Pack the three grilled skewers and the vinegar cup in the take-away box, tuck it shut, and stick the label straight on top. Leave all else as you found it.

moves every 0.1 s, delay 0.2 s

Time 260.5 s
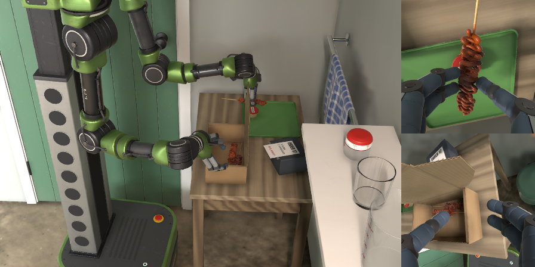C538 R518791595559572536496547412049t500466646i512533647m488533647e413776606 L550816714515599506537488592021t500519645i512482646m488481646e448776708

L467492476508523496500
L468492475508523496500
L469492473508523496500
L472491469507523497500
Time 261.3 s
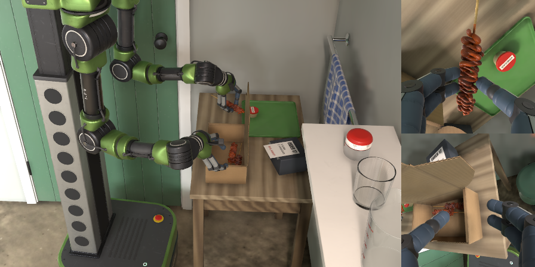C538 R518791595559572536496547412049t500466646i512533647m488533647e414776605 L531811697528595512574471561021t500519645i512482646m488481646e425776716

L485491442505524501500
L488493436503522502500
L491495432501520503500
L492498430500519504500
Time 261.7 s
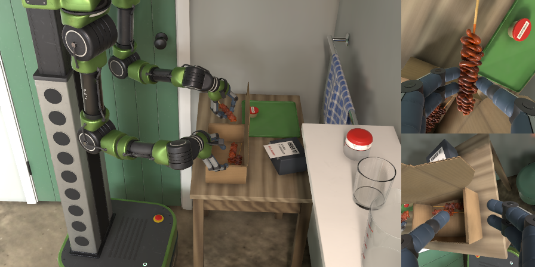C538 R518791595559572536496547412049t500466646i512533647m488533647e414776605 L525808678532594511588466533021t500519645i512482646m488481646e426775719

L493499429499518504500
L493499429498518504500
L494501431498517504500
L496512440499514504500
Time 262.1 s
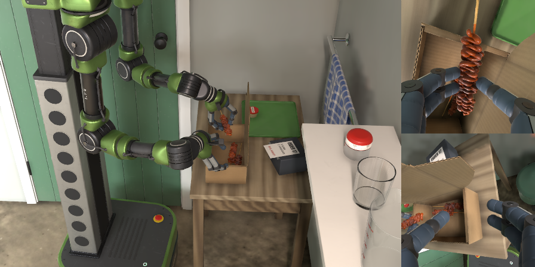C538 R518791595559572536496547412049t500466646i512533647m488533647e414776605 L523807655530595505594470513021t500519645i512482646m488481646e435776713

L498525453499511503500
L501539471499507502500
L503547486
L504545496
